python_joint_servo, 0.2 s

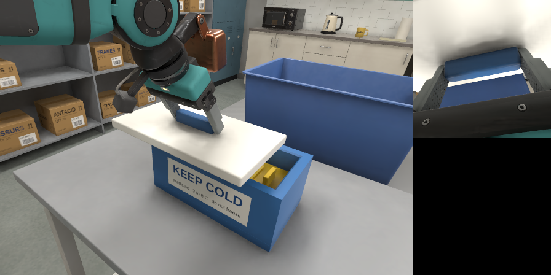R joints 9 -31 124 8 55 -14, 462 -41 203, 54 2 -84, -5 100 0, 90. Camera 134 -327 399, 69 54 -48, 64 -77 4
arm.servo_j([0.161, -0.537, 2.159, 0.132, 0.962, -0.252])
arm.gripper.move(0.090)

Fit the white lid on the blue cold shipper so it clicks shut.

arm.servo_j([0.215, -0.468, 2.117, 0.170, 0.943, -0.324])
arm.gripper.move(0.080)
